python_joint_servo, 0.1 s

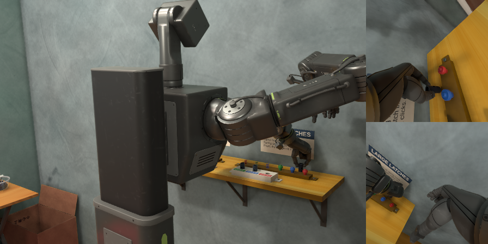R joints 124 55 -111 112 -101 69 -120, 534 -216 238, 0 0 -100, 100 0 0, 81, tips 13 -10 103, 18 89 104, 3 90 105, -11 90 102, -24 88 86. L joints 88 1 -106 66 62 -42 20, 619 -110 34, 29 19 -94, -55 83 0, 5, tips 12 -27 105, 13 -52 105, 6 -36 57, -8 -33 51, -17 -33 46. Torso joints 629. Camera -734 -759 504, 72 66 -20, 67 -74 -3
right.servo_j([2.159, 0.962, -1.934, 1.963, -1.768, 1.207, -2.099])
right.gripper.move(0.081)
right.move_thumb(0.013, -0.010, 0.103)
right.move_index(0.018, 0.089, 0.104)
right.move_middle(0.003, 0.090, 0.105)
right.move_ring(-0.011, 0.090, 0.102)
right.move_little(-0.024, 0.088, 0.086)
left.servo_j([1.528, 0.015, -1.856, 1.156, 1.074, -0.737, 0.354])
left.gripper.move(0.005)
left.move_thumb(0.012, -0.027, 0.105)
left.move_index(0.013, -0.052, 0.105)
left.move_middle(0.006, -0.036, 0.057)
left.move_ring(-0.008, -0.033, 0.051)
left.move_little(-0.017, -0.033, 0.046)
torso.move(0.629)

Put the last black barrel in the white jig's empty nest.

left.servo_j([1.528, 0.017, -1.856, 1.156, 1.075, -0.736, 0.352])
left.gripper.move(0.000)
left.move_thumb(0.013, -0.033, 0.103)
left.move_index(0.013, -0.046, 0.104)
left.move_middle(0.006, -0.037, 0.055)
left.move_ring(-0.008, -0.034, 0.049)
left.move_little(-0.017, -0.034, 0.045)
